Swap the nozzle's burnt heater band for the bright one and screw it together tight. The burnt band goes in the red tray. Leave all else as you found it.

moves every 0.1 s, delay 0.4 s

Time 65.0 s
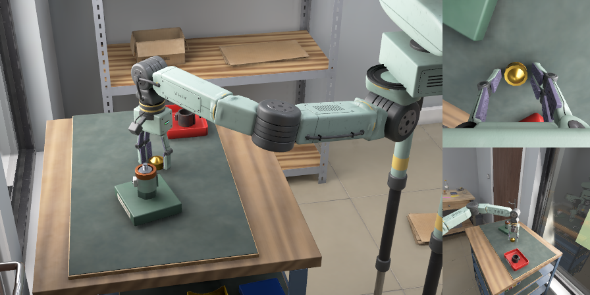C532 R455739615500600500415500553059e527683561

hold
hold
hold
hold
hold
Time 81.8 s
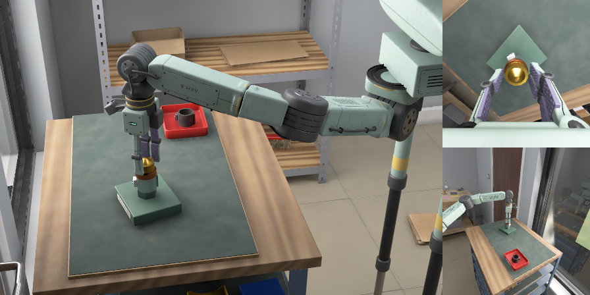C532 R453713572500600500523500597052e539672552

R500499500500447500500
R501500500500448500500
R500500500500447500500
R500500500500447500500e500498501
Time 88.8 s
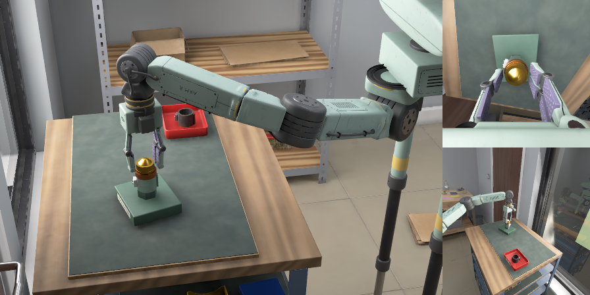C532 R453713572500600500586500552052e538675552

R500500500500447500500
R500500500500447500500
R500500500500448500500e505490502
R500500500500447500500
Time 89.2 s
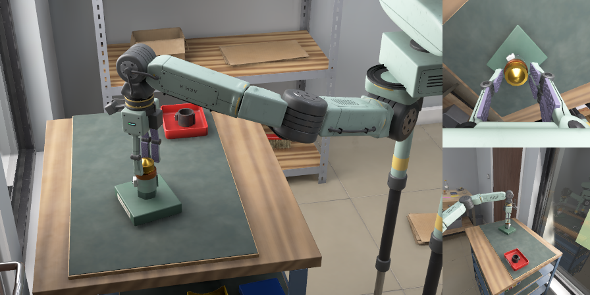C532 R453714572500600500527500596052e539672552

R500499500500450500500
R500500500500468500500
R500500500
hold
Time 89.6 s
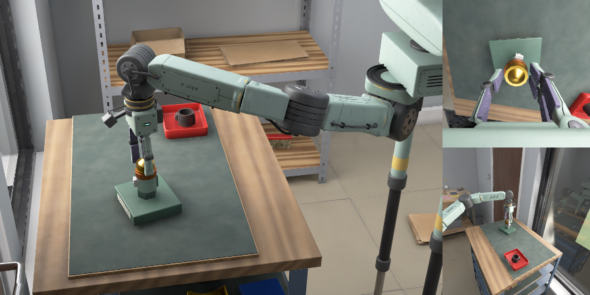C532 R453714572500600500452500588052e540669553

hold
hold
hold
R500501500
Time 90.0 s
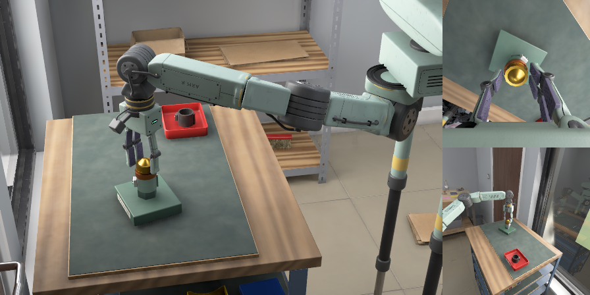C532 R453714572500600500423500564052e540667554

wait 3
R500500500500500500483
R500501500500502500500
R500501500500509500500
R500500500500518500500
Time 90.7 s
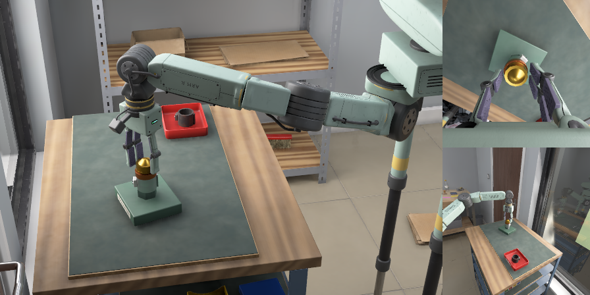C532 R453714572500600500423500564052e540667554

R500500500500533500500
R500500500500546500500
R500500500500553500500
R500500500500554500490
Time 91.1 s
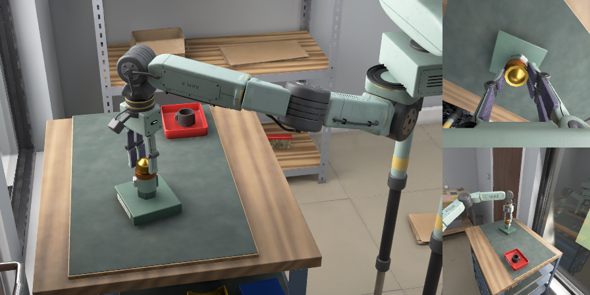C532 R453714572500600500429500570042e540667553

R500500500500555500500
R500500500500555500500
R500500500500555500500
R500500500500556500500
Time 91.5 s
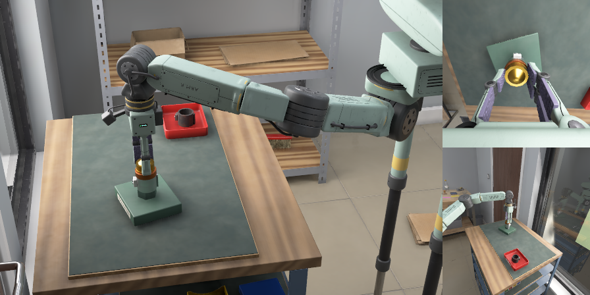C532 R453714572500600500488500599042e540670553

R500500500501556500500
R500499500501555500500
R500499500500554500500
R500499500500554500500
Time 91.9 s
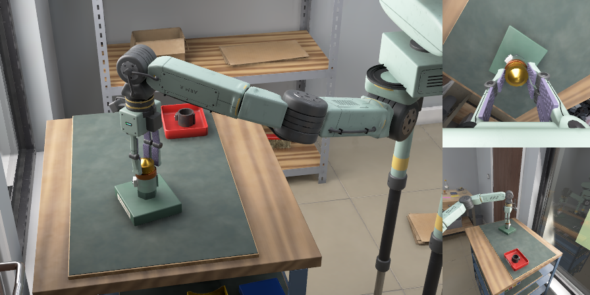C532 R453714572500600500563500577042e539673552

R500499500500550500500
R500499500500547500500
R500499500500541500500
R500499500500537500500
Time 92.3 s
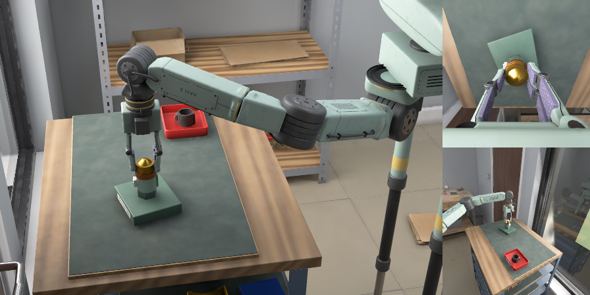C532 R453714572500600500600500508042e538675551

R500500499500531500500
R499500499500525500500
R499500499500515500500
hold
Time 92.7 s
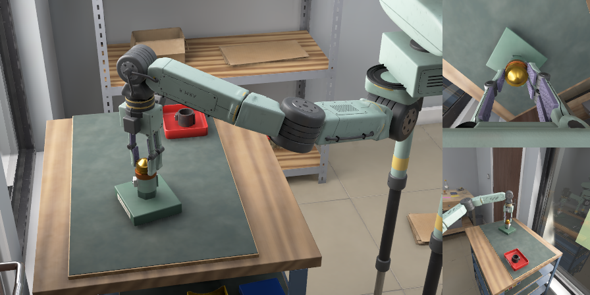C532 R454714573500600500584500446042e538677551

hold
R501500500500509500500
R501500500500517500500
R501500500500519500500
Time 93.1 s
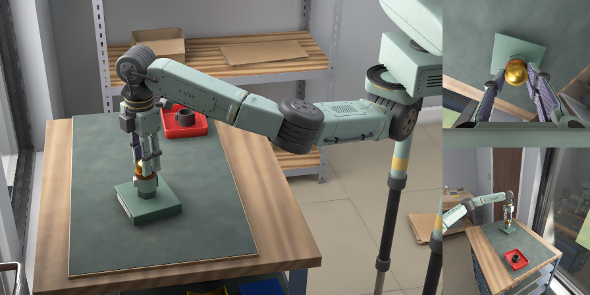C532 R453714572500600500566500425042e537678551

R500500500500516500500
R500500499500511500500
hold
hold
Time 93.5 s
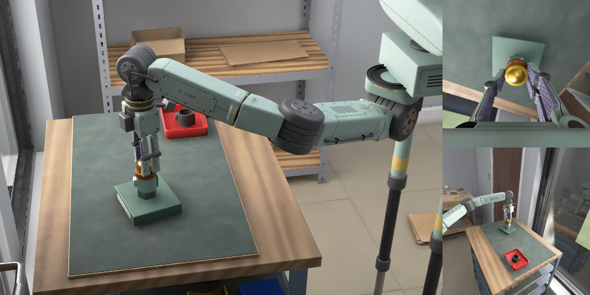C532 R453714573500600500554500416042e537678551

R499500499499508500500
R499500499499516500500
R499500499500518501500
R499500499500517501500
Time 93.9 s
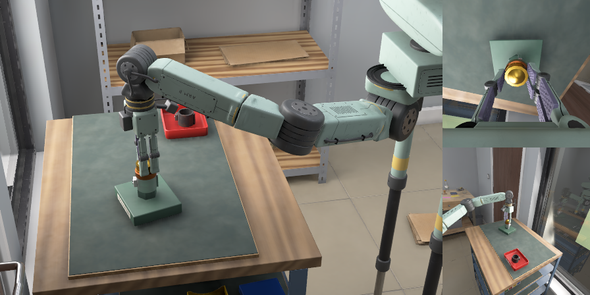C532 R454714573500600501544500410042e537678551

R499500500500511501500
R500500500500505500500
hold
hold
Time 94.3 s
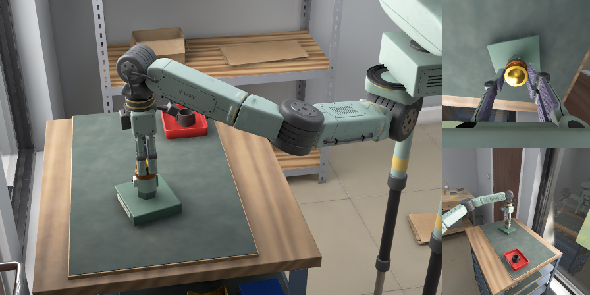C532 R453714572500600500526500403042e537679551

R501500500500501500517
hold
hold
R500500500
hold
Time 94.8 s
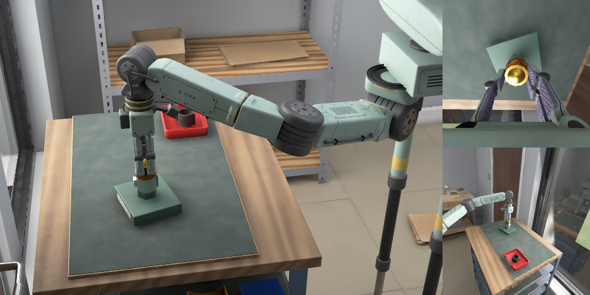C532 R453714573500600500519500402041e537679551

hold
hold
hold
R500488500500500500532
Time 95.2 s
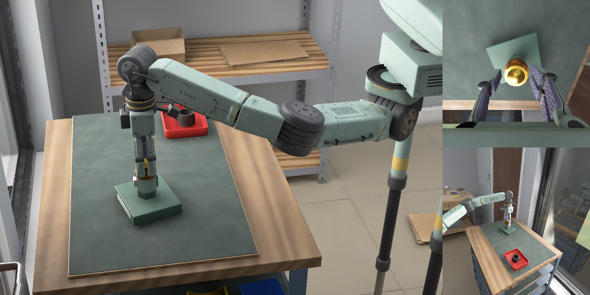C532 R453714572500600500518500402059e537679551

R500477500500499500500
R502474501499497502500
R504480501499495505500
R506483501498492508500
R509485502498489510500
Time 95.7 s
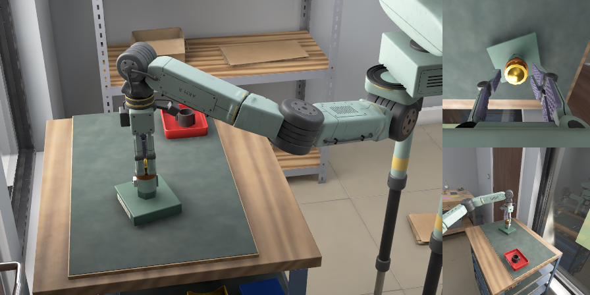C532 R453711572500600500518500402061e537678551

R511488503499488511500
R513489503500489512500
R514490503500489512500
R515492504500489511500
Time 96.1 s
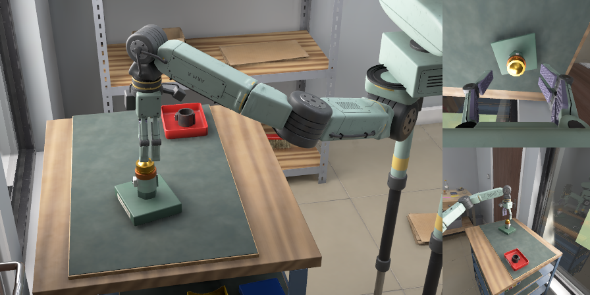C532 R455702573491600497528500404091e540673550

R515493504501489511500
R516494504502489511500
R516495504502489512500
R516496504502489512500
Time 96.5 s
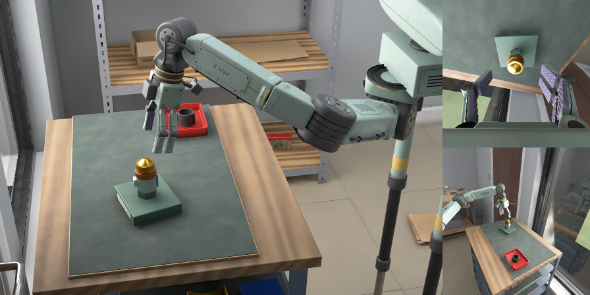C532 R461698574475597493543505410091e551671542

R516496504502490511500
R516496504503491510500
R516497504502493509500
R515498503502495506500
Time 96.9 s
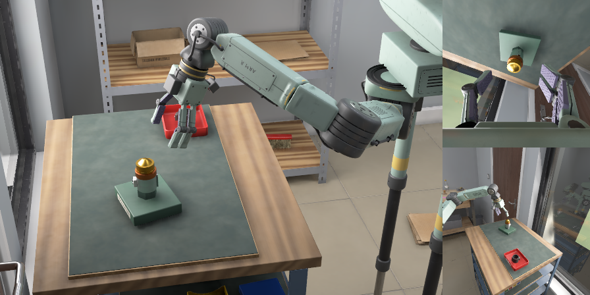C532 R468695576459591489556515418091e562670536

R509499502
hold
R500500500500500500500
R500500500
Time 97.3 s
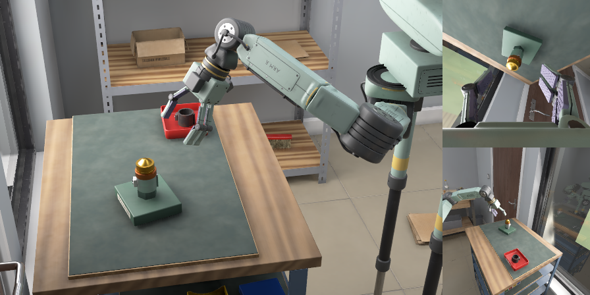C532 R475694578448584486562526426091e571670532

hold
hold
hold
hold
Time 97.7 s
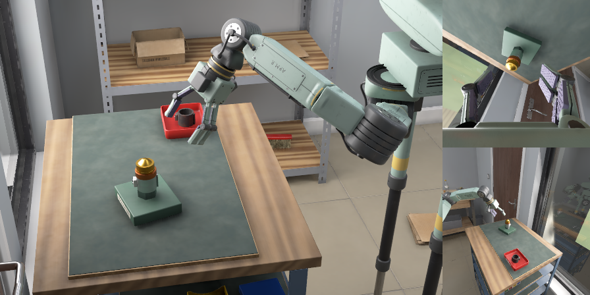C532 R476694578447584486563528427091e574671531

hold
hold
hold
hold
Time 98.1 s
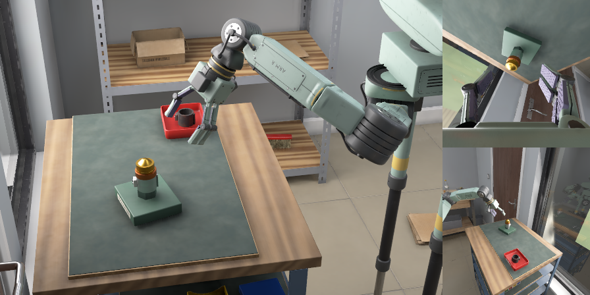C532 R476694578447584486563528427091e574671531

hold
hold
hold
hold
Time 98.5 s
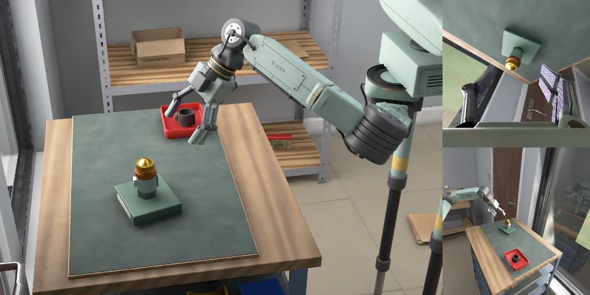C532 R476694578447584486563528427091e574671531

done
